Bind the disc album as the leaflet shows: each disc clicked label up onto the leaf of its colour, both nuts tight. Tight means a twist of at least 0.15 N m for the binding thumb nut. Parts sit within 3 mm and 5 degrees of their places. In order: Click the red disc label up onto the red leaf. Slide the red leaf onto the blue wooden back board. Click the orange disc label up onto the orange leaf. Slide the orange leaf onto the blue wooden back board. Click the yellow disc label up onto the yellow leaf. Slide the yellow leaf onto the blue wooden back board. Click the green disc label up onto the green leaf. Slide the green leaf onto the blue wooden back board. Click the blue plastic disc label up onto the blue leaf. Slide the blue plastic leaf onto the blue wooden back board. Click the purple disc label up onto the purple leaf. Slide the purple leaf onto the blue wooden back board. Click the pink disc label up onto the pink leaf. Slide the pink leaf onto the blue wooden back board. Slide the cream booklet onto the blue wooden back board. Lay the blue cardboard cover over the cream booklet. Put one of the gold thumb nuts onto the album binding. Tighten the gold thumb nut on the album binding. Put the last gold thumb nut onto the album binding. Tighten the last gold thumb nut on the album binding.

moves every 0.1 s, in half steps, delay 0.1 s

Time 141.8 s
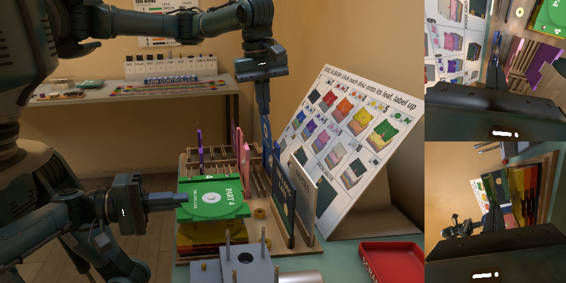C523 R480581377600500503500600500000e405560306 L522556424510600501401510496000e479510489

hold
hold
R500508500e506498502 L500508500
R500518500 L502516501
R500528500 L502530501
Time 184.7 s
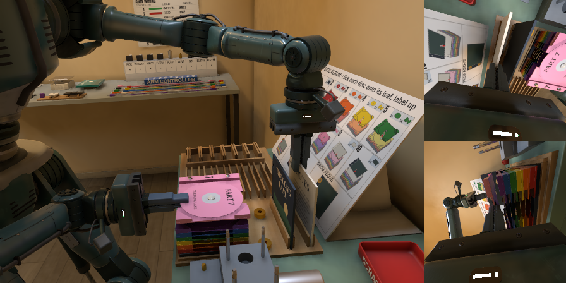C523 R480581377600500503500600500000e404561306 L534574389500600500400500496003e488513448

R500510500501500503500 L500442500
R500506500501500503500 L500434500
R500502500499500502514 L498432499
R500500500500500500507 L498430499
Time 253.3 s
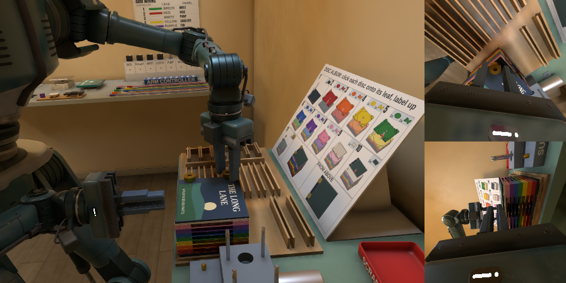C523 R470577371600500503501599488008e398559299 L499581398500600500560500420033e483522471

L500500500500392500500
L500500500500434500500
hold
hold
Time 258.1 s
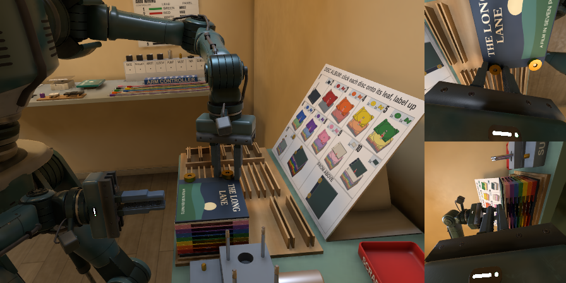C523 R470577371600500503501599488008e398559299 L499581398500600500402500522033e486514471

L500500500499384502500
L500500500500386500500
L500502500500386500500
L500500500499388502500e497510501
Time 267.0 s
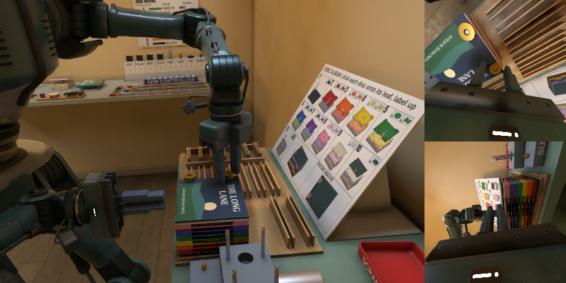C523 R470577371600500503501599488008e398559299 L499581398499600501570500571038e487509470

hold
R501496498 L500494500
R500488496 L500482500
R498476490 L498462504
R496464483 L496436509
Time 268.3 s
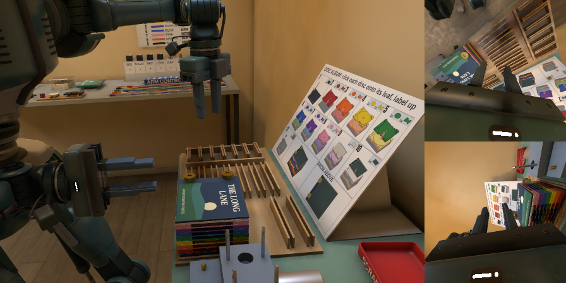C523 R469560364600500503500599488030e395551290 L490553421500600500570500571038e477497495

L500500504
hold
L500500500
hold
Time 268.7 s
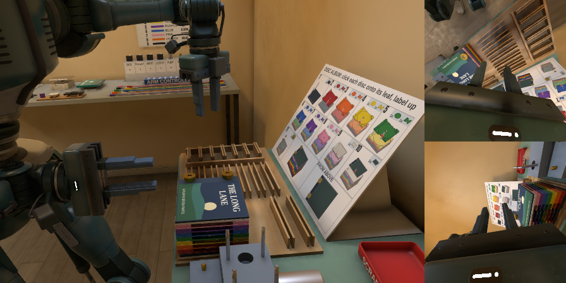C523 R469559364600500503501599488030e395551290 L490553422499600500570500571038e476497496

hold
hold
hold
hold
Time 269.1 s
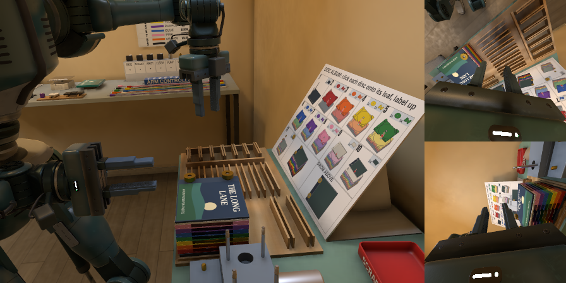C523 R469560364600500503501599488030e395551290 L490553422499600501570500571038e476497496

hold
hold
hold
hold
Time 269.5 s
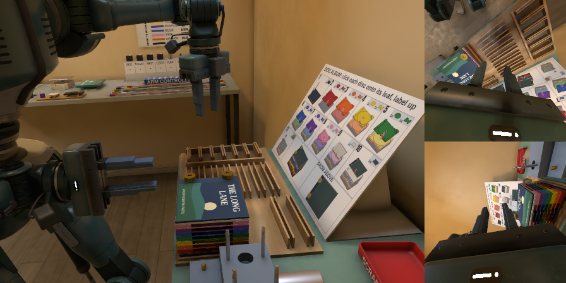C523 R469560364600500503501599488030e395551290 L490553422499600501570500571038e476497496

done
